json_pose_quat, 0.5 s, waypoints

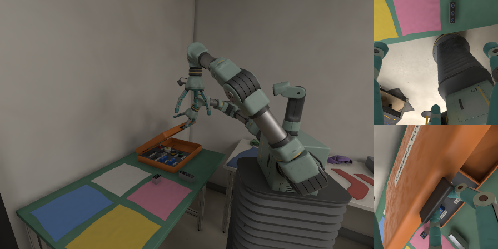R 561 -396 261, 46 -17 -87, -82 29 -49, 82, tips 0 -100 138, 22 10 146, -21 10 147. L 453 0 465, 0 0 -100, 0 -100 0, 142, tips 0 82 147, 71 -41 147, -71 -41 147. Base. Camera 366 775 622, 14 -95 -28, -99 -16 4
{"right": {"position": [0.561, -0.396, 0.261], "rotation": [0.146, -0.557, 0.791, -0.208], "gripper": 0.082, "thumb": [0.000, -0.100, 0.138], "index": [0.022, 0.010, 0.146], "middle": [-0.021, 0.010, 0.147]}, "left": {"position": [0.453, 0.000, 0.465], "rotation": [0.001, -1.000, 0.000, 0.001], "gripper": 0.142, "thumb": [0.000, 0.082, 0.147], "index": [0.071, -0.041, 0.147], "middle": [-0.071, -0.041, 0.147]}, "base": [0.000, 0.000, 0.000]}

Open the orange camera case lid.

{"right": {"position": [0.605, -0.411, 0.313], "rotation": [0.139, -0.559, 0.793, -0.197], "gripper": 0.081, "index": [0.021, 0.008, 0.145], "middle": [-0.020, 0.008, 0.146]}}
